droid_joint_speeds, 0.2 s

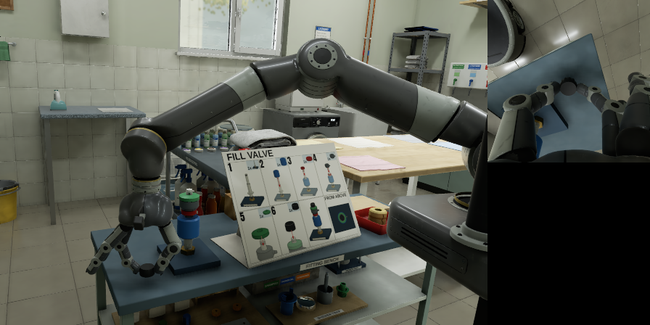R joints -50 63 33 66 -54 71 -8, 331 644 823, 0 0 -100, 29 96 0, 28, tips 0 -28 175, 30 111 168, 0 24 177, -30 109 169. Torso joints 737. Camera -482 702 1259, 92 -31 -23, -31 -95 5

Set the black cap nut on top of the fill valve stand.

[0.08, -0.27, 0.07, 0.05, 0.06, 0.23, -0.34, 0.91, 0.000, 0.000, 0.000, 0.000, -0.024, 0.018, 0.000, 0.000, 0.000, 0.000, -0.016, 0.005, 0.005]
